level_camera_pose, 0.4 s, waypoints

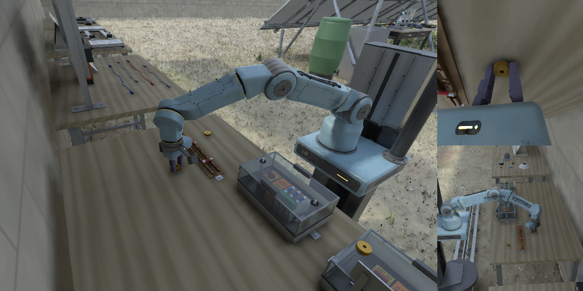R -122 507 610, 0 100 1, -48 1 -88, 26. Base. Camera 524, 3 56 83, 100 -5 0
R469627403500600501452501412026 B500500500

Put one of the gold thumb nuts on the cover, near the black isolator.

R469626402500600501452501412017
